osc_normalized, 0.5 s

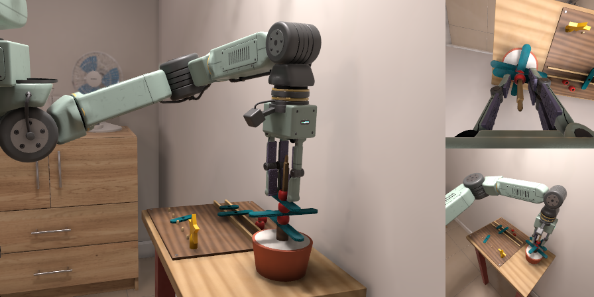R 688 -261 149, 0 0 -100, -26 97 0, 34. Base. Camera 392 -959 353, 25 95 -18, 97 -25 3

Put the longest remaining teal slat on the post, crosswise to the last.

[-0.001, 0.016, 0.421, 0.000, 0.000, -0.037, 0.44, 0.000, 0.000, 0.000]
